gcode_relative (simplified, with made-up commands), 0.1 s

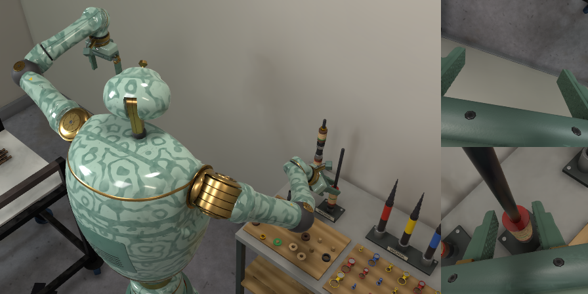R 596 -379 138, 55 -53 -64, -70 -72 0, 41. L 371 460 478, 0 0 -100, 0 100 0, 110. Base. Camera -656 -718 1536, 60 40 -69, 55 -84 -1

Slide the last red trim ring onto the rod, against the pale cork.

T1 G91 G1 X0.0 Y0.0 Z0.0 A0.0 B0.0 C0.0 S46.0
